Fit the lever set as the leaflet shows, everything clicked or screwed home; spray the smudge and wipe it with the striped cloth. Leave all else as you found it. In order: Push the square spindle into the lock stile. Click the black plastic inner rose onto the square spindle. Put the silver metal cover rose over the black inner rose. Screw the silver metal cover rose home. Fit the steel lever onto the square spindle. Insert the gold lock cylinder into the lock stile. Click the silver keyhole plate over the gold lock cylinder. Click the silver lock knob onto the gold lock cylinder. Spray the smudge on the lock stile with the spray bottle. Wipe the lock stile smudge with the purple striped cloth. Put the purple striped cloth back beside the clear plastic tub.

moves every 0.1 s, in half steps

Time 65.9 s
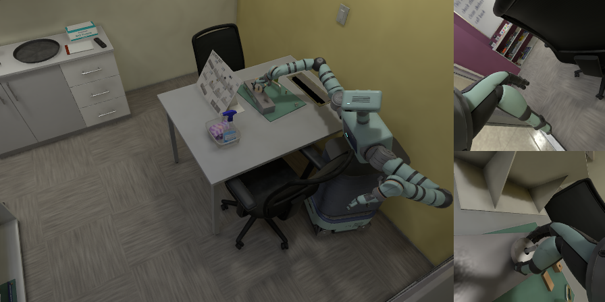C549 R558838690501600500418501558049t511510604i520571605m505572605e651780686 L656815439500600500599500516081t513510603i518411604m503411605e748797441

R500498500502600499500
R500498500502602499500e429508469
R500498500502602499500
R500498500502600499500
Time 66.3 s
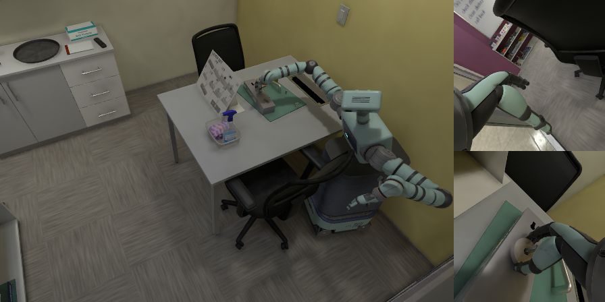C549 R557838690500600500482500598049t511509604i520570606m505571605e638782680 L656815439500600500599500516081t513510603i518411604m503411605e748798441

R500498500501598497500
R500498500499584498500t503519497
R500498500499566498500t502515498i500494499m500492499
R502496499499538498500t501506500i500498500m500497500
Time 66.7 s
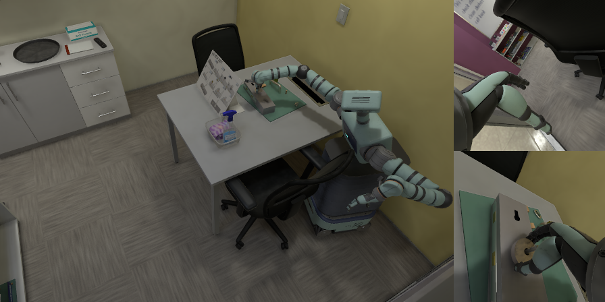C549 R557838690500600500535500594049t511509604i520570606m505571605e623785670 L656815439500600500599500516081t513510603i518411604m503411605e748798441

Rt500499500i500501500m500501500
R504496500500502500500t501498500i500501500m500501500
R504494500501498502500t501498500i500502500m500501500
R504494500500476500500t501498500i500502500m500502500
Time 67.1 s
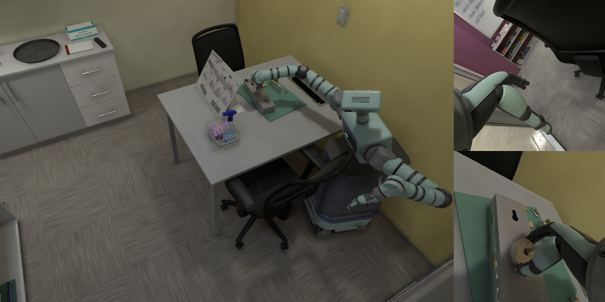C549 R557837690500600500537500593054t511507604i520573605m505573605e623784670 L656815439500600500599500516081t513510603i518411604m503411605e748798442

R504496500500450500500t500494500i500505500m500505500
R503498501500424500500t501494500m500505500
R503496501500406500500m500503500
R503496501498398501500t501498500
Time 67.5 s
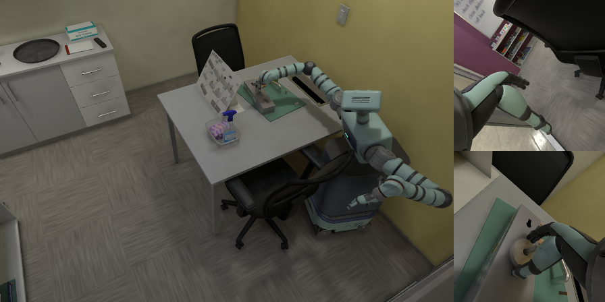C549 R557837690500600500477500597064t512501604i520577605m505578605e635783679 L656815439500600500599500516081t513510603i518411604m503411605e748798442

R502496499498396501500
R502496499500396500500
R503498501500396500500
R503498501497398499500
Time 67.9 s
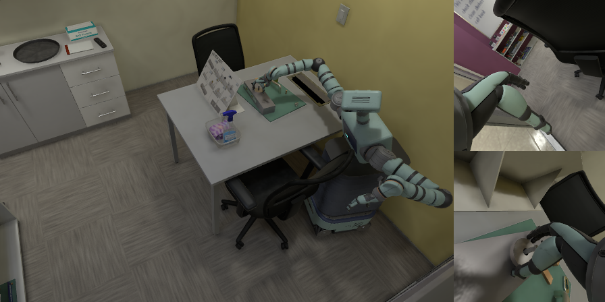C549 R557838690501600501414501551064t512501604i520577605m505578605e650781685 L656815439500600500599500516081t513510603i518411604m503411605e748798441

R503498501496400500500
R501496502496402502500
R502496504498404501500t501501500m500499500
R499494503499414503500t501507500i500494500m500493500
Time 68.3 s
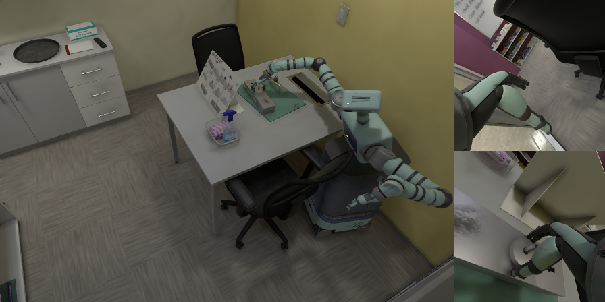C549 R558838690502600501401502488064t512501604i520577605m505578605e651781686 L656815439500600500599500516081t513510603i518411604m503411605e748798441

R498494501497428503500t500508500m500492500
R502496499499454503500t500506500i500497500m500498500
R502498499501482502500t500502500i500499500m500498500
R502500499500496500500t500499500i500495500m500495500
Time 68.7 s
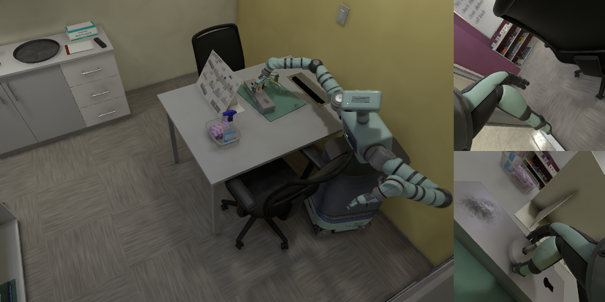C549 R557837691500600500412500453054t513506604i520572605m505572605e647783685 L656815439500600500599500516081t513510603i518411604m503411605e748798441

Ri500496500m500495500
R502500499500518500500i500496500m500499500
R503498501500546500500t500508500i500499500m500499500
R504498500501572497500t500516499i500497500m500495499
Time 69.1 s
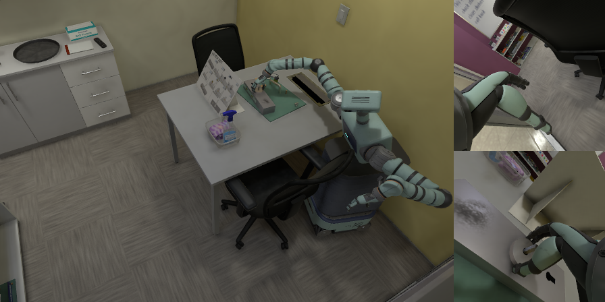C549 R557838690501600500403501476051t513506604i520570605m505570606e649782685 L656815439500600500599500516081t513510603i518411604m503411605e748798441

R504498500501588497500t501521498i499493499m500491498
R502498499500596500500t501518498
R500498500501598502500t502518498i499489499m500488498
R500496500501600502500i499490499
